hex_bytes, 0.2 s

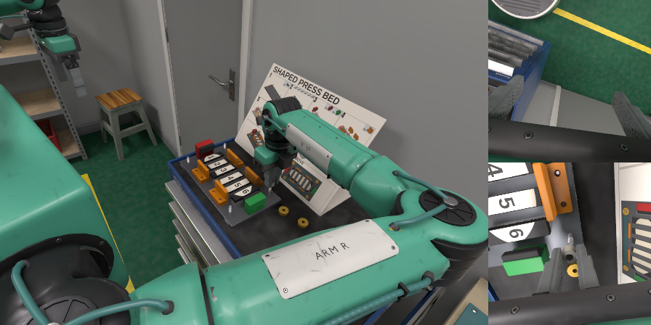R 102 520 545, 0 100 -1, 81 1 58, 17. L -428 319 667, 0 100 0, -73 0 69, 110. Base. Camera 593, 3 64 76, 100 -5 0

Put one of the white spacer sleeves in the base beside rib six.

8258098148047F7800EC98087FB7FD800800800000800800800
